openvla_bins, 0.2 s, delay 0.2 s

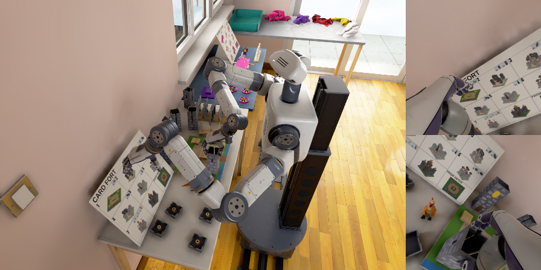R 49 85 1291, 2 76 65, -97 -15 20, 49, tips 15 13 124, 24 77 125, 7 77 125, -10 43 55, -22 42 51. L -220 123 995, 2 76 65, 99 7 -11, 96, tips 15 12 123, 21 -106 124, 4 -106 125, -13 -107 122, -28 -104 102. Base. Camera 1060, -2 -76 -65

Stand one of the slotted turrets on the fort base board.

128 129 128 128 128 128 92 128 128 128 128 128 128 128 128 128 128 128 128 128 128 128 128 128 128 128 128 128 255 128 128 128 128 128 128 128 128 128 128 128 128 128 128 128 128 128 128
